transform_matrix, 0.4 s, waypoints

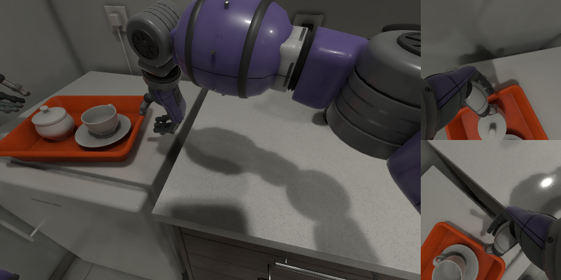R 528 239 40, 6 76 -65, 27 -64 -72, 27, tips 15 26 124, 21 68 125, 4 69 125, -12 69 122. L 521 614 49, 42 -53 -74, 12 -77 63, 29, tips 15 -25 124, 21 -69 125, 4 -69 125, -12 -70 122. Camera 191 18 316, 71 16 -69, 22 -98 0
right matrix: 0.962 0.265 0.064 0.528 0.126 -0.639 0.759 0.239 0.242 -0.722 -0.648 0.040; gripper: 0.027; thumb: 0.015 0.026 0.124; index: 0.021 0.068 0.125; middle: 0.004 0.069 0.125; ring: -0.012 0.069 0.122
left matrix: 0.898 0.123 0.422 0.521 0.355 -0.770 -0.530 0.614 0.260 0.626 -0.735 0.049; gripper: 0.029; thumb: 0.015 -0.025 0.124; index: 0.021 -0.069 0.125; middle: 0.004 -0.069 0.125; ring: -0.012 -0.070 0.122

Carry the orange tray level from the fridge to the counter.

right matrix: 0.982 0.128 0.139 0.522 -0.034 -0.602 0.798 0.266 0.186 -0.788 -0.586 0.022; gripper: 0.029; thumb: 0.015 0.025 0.124; index: 0.021 0.069 0.126; middle: 0.004 0.068 0.125
left matrix: 0.883 0.160 0.440 0.522 0.407 -0.727 -0.553 0.636 0.232 0.667 -0.708 0.024; thumb: 0.015 -0.024 0.124
